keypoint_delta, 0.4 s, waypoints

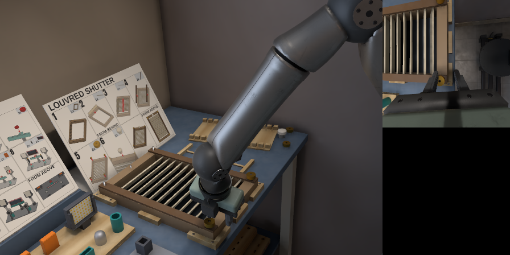R 22 589 693, 5 93 37, 86 15 -48, 39. Base. Camera 1459, -3 45 89, 100 8 0

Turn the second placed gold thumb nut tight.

R491505484505503494500499501 B500500500
